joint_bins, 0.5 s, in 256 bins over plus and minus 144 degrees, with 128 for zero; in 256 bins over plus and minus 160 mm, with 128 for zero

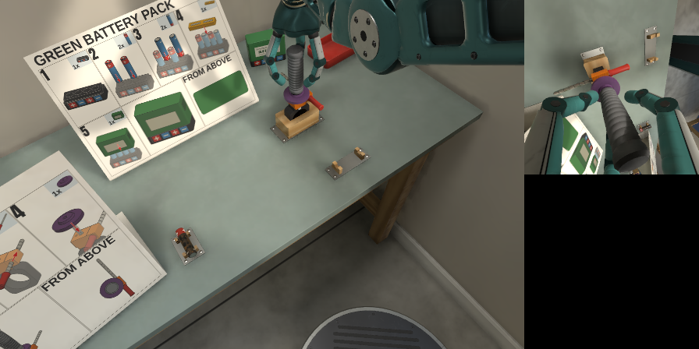R joints -28 47 45 -14 -73 -143, 551 255 151, -29 3 -96, -95 12 29, 46, tips 0 -31 153, 27 16 152, -27 16 152. Torso joints 844. Base. Camera -26 223 650, 54 13 -83, 9 -99 -10

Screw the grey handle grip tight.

128 128 128 128 128 128 51 128 135 128 123 125 128 133 125 128 128 128 128 128
